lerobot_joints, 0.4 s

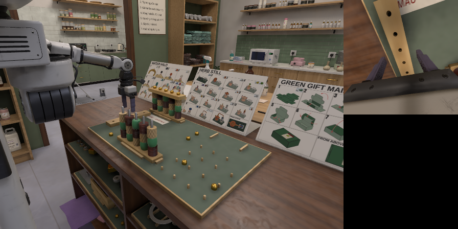R joints -86 108 102 99 74 75 -6, 654 320 86, 1 0 -100, -5 -100 0, 76. Torso joints 604. Base. Camera 137 -560 431, 64 68 -36, 73 -69 1
{"j1.pos": -85.9, "j2.pos": 107.9, "j3.pos": 102.1, "j4.pos": 98.9, "j5.pos": 73.8, "j6.pos": 75.1, "j7.pos": -6.4, "grip.pos": 69, "t1.pos": 603.9, "forward.pos": 0.0, "left.pos": 0.0, "turn_left.pos": 0.0}

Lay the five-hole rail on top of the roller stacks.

{"j1.pos": -85.3, "j2.pos": 107.9, "j3.pos": 102.8, "j4.pos": 97.6, "j5.pos": 73.7, "j6.pos": 75.4, "j7.pos": -8.1, "grip.pos": 69, "t1.pos": 603.9, "forward.pos": 0.1, "left.pos": 0.0, "turn_left.pos": 0.0}
